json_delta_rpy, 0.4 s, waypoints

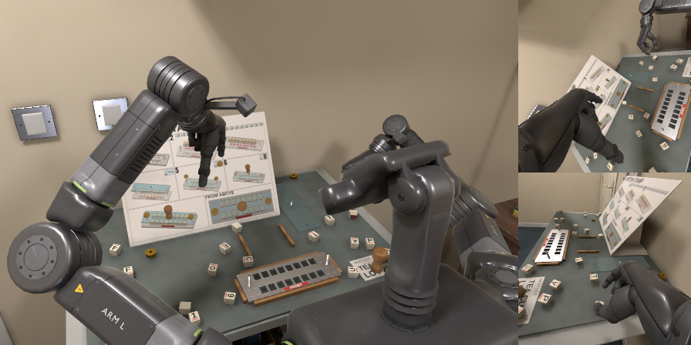R 558 -297 82, -42 23 -88, 46 89 1, 19, tips 15 23 124, 15 70 125, 6 43 74, -10 40 66, -21 39 60. L 459 143 320, 0 0 -100, -83 56 0, 72, tips 15 12 123, 15 -105 124, 6 -43 74, -10 -40 66, -22 -39 60. Base. Camera -206 332 723, 78 -34 -52, -38 -92 4

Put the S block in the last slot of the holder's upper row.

{"right": {"position": {"x": 3.4, "y": -5.9, "z": -58.1}, "rotation": {"roll": 2.1, "pitch": 5.7, "yaw": 0.6}, "thumb": {"thumb_x": 0.1, "thumb_y": 0.1, "thumb_z": 0.0}, "index": {"index_x": -0.5, "index_y": 0.0, "index_z": 0.0}, "middle": {"middle_x": 0.0, "middle_y": 0.3, "middle_z": 0.0}, "ring": {"ring_x": 0.0, "ring_y": -0.3, "ring_z": 0.0}, "little": {"little_x": 0.5, "little_y": 0.0, "little_z": -0.4}}, "left": {"position": {"x": -1.1, "y": 0.3, "z": 0.4}, "rotation": {"roll": 0.0, "pitch": 0.1, "yaw": 0.0}, "grip": 0.74, "thumb": {"thumb_x": -0.1, "thumb_y": -0.3, "thumb_z": 0.1}, "index": {"index_x": 0.4, "index_y": -0.3, "index_z": 0.4}, "middle": {"middle_x": 0.0, "middle_y": 0.0, "middle_z": -0.1}, "ring": {"ring_x": -0.1, "ring_y": -0.1, "ring_z": 0.1}, "little": {"little_x": 0.3, "little_y": -0.1, "little_z": -0.1}}, "base": {"forward": 0.1, "left": 0.0, "turn_left": 0.0}}
